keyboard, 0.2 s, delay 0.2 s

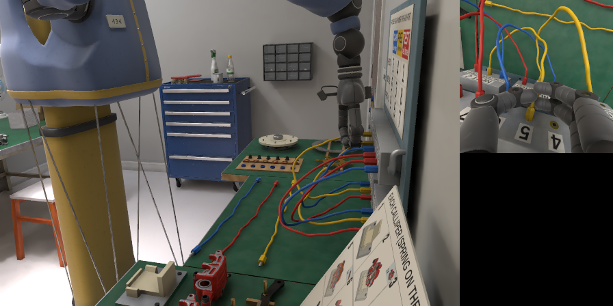R 310 283 953, 4 99 -14, 14 13 98, 0, tips 0 -10 158, 15 4 159, -15 7 161. Base. Camera 499, -1 29 96, 100 5 0

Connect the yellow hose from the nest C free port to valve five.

> d1 r1
